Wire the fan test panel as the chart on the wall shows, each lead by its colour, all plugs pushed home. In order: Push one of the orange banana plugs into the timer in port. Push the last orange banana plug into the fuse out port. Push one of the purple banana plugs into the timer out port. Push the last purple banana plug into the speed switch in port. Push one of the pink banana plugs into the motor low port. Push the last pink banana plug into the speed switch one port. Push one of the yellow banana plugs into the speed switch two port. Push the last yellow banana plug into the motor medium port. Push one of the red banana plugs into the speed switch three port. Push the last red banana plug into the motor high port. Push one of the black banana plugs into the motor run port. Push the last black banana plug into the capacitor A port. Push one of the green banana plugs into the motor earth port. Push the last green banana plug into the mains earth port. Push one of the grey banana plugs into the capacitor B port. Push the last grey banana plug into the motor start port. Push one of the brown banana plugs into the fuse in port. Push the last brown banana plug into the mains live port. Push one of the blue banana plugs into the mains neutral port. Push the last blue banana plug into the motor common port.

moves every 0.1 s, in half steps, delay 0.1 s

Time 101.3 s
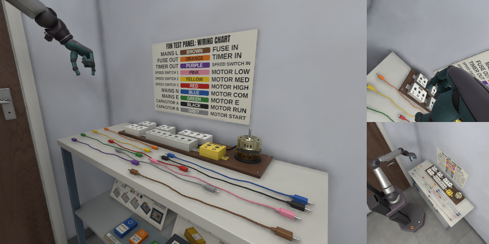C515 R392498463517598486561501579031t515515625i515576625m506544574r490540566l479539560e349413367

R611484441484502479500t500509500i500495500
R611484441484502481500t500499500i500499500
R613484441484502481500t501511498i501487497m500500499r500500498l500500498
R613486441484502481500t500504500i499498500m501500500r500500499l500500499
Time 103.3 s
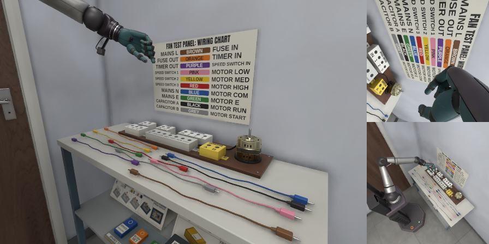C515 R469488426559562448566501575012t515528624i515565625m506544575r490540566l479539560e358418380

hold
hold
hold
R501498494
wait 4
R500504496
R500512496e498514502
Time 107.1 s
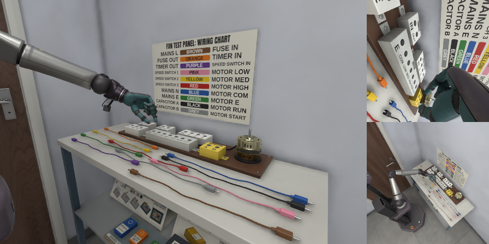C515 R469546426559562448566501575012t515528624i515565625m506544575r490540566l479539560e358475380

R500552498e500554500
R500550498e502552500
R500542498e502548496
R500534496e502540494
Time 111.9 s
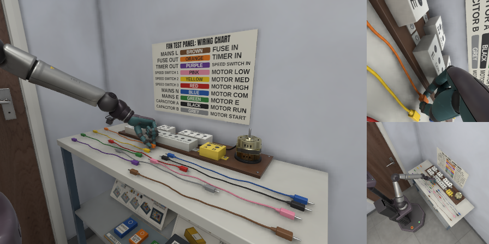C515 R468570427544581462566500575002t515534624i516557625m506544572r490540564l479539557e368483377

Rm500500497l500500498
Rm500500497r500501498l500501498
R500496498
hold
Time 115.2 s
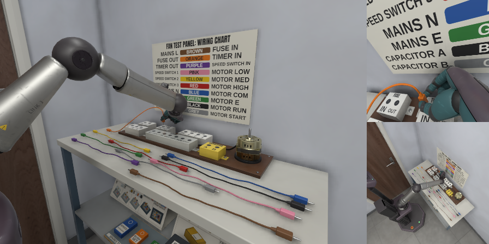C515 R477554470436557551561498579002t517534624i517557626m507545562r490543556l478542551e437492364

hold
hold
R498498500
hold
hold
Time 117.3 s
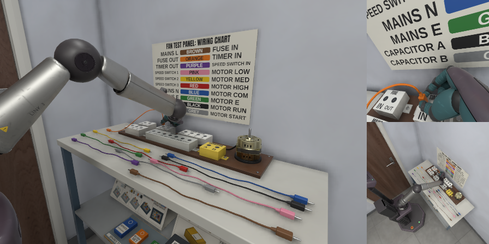C515 R477558470437557553561494579000t517536624i516556625m507545563r490543556l478542551e439493363

hold
hold
hold
R498508496
R498514496
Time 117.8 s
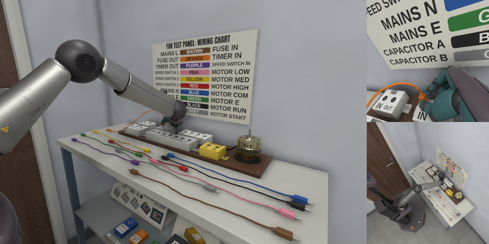C515 R477558470437557553561494579000t517536624i516556625m507545563r490543556l478542551e439493364

R496520496
R496524496
R496526496
R498528496
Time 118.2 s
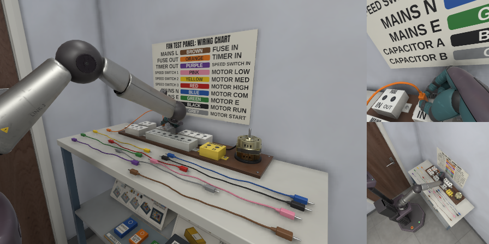C515 R477559470437557553561493579000t517536623i517557626m507545563r490543556l478542551e440494363

Rt500527488m500500499
R498520498
hold
hold
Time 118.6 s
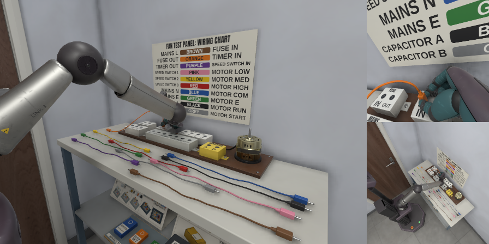C515 R477561470437557553560493579000t519536623i517557626m507545562r490543556l478542551e440495364

R498506498t499514495i502484494
R498498500t500501500i500500501
R500494500t500498500i500502500
R500490498t500496500i500504500
R503474490t498493500i499508499m500500502r500499502l500499501
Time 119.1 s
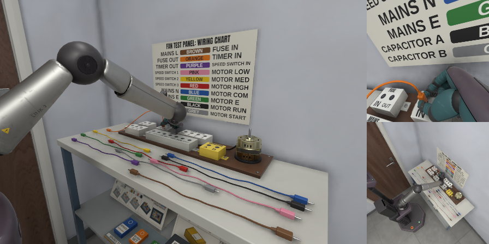C515 R477561470437557552560494579004t519534624i517559626m507545562r490543556l478542551e440494364

R508456481t497493500m500500504r500497503l501497503
R511436467t497496500i499504499m500499508r500498506l500499504
R504424454i499501500m500500505r500499504l500499503e472458474
R467430437498500498500t499501501m500500502l500501504
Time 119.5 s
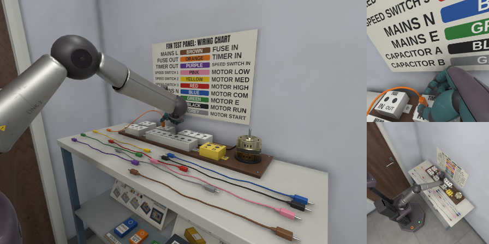C515 R478553467437557552561494579013t516527624i516566625m507544568r490540561l478540554e438491362

R422448421496500498500m500500502r500500502l501499504
R383474414492502495500l501499504
R362494418492502495500t499500500r500500502
R350510443490502495500m499500502r500500502
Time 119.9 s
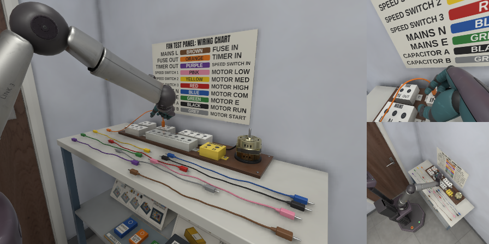C515 R466545454439560552562495579012t516528625i515566626m507544571r490540563l479539559e428478352

R346516475490500495500m499500502r500500502
R351520524490500495500m500500502r500500502
R362522567491500493500m500500502
R372522596491502493500m500500502
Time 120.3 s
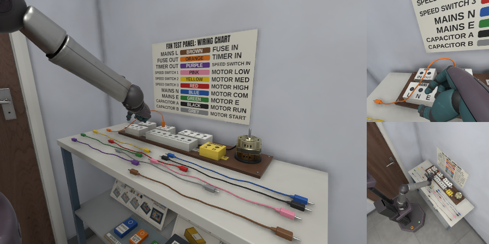C515 R441548451441564549562497578013t515528625i515566626m506544573r490540566l479539560e413469344

R376522608493502493500
R378520612492502495500
R378522612492502495500
R380526610492502495500
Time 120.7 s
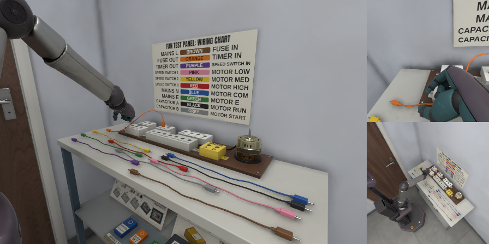C515 R422552467444568547563498578013t515528625i515566626m506544574r490540566l479539560e410470352

R387536605494504496500
R415552579496502496500
R446568550
R476568520498502498500
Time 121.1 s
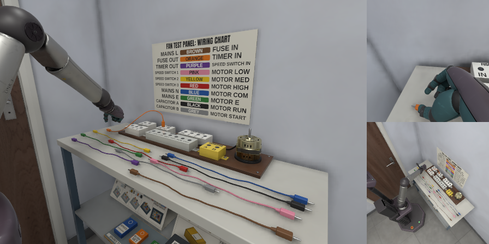C515 R402560486446572544563500577013t515528625i515566626m506544574r490540566l479539560e404476366

R494556503e621558512
R498538498e612554501
R502524498e588546499
R502512498e548530500
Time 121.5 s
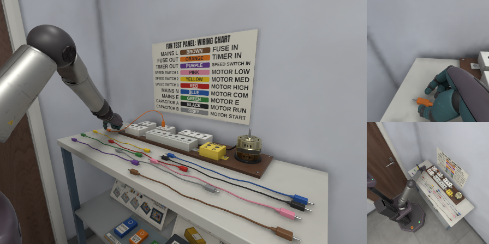C515 R400569488447573544564500577013t515528625i515566626m506544574r490540566l479539560e420484370

Re522514502
Re508506501
Re502502502
Re500502502
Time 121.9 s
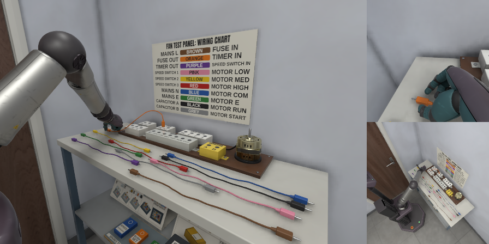C515 R400571488447572544564500577013t515528625i515566626m506544574r490540566l479539560e426488369

R500498498e500502502
Re500502502
Re500500502
Re500500502
Re500500502
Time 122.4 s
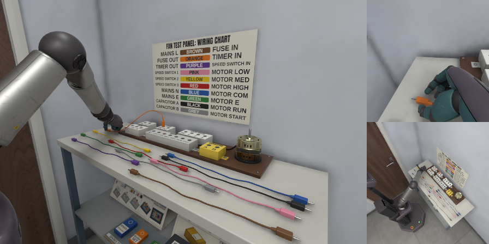C515 R400571488447572544564500577013t515528625i515566626m506544574r490540566l479539560e427488370

Re500502500
Re500502500
R500498498502500500500e498500500
Re498500502
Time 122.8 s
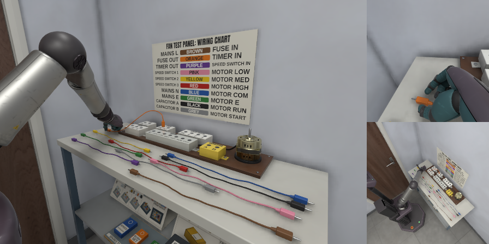C515 R400571488447572544564500577013t515528625i515566626m506544574r490540566l479539560e427488370

hold
hold
hold
hold
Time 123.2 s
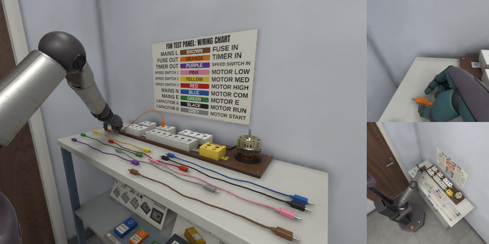C515 R400571488447572545564500577013t515528625i515566626m506544574r490540566l479539560e426488370

R500498496
Rt500506500i500494500
R500504498
R498508498t500506500i501493500
Rt500505500i501493500
R498504498t500505500i501494500
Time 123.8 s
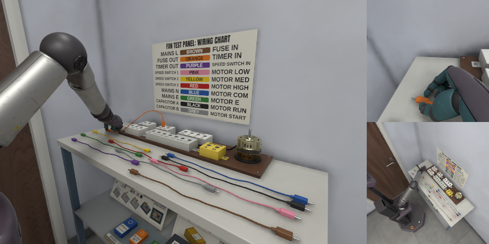C515 R400572488447572544564500577004t515533625i515560626m506544574r490540566l479539560e427489370

Rt500503499i500496499
Rt501510497i502490497m500500498r500500499l500500499
Rt501514496i502485495m500500497r500500497l500500497
R500498498t501515495i503484494m500500497l501500497
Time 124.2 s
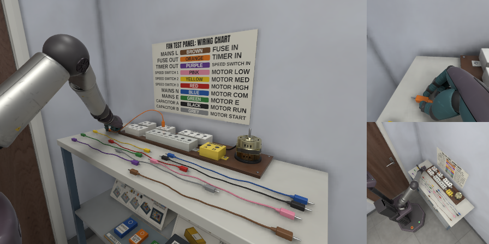C515 R400572488447572545564499577001t515535625i516558626m506544573r490540565l479539559e428489370

R502490496500498502500m500500497r500500497
R502478494m500500497r500500497l501501497
R507464491m500500497
R509456489500500500500m500500497r500500497l500500498
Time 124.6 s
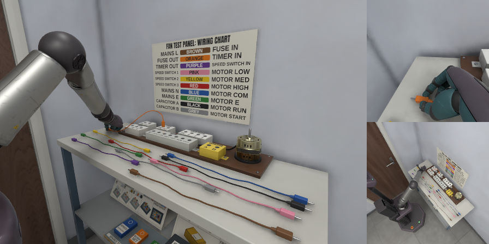C515 R400571488446572544563500577000t515535625i517557626m506544569r491540561l480539555e426488370

R509460491m500500497r499500497l500500498e396448497
R504472494e424468502
Rm500500497r500501498l500501498
hold
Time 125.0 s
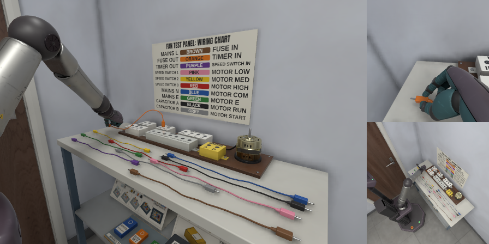C515 R401565487446572544563500577000t515535625i517557626m506544566r490540558l479540553e412480369

hold
Rm500501498r499501499l500501499
R500498498498500498500
R506492497495500492500
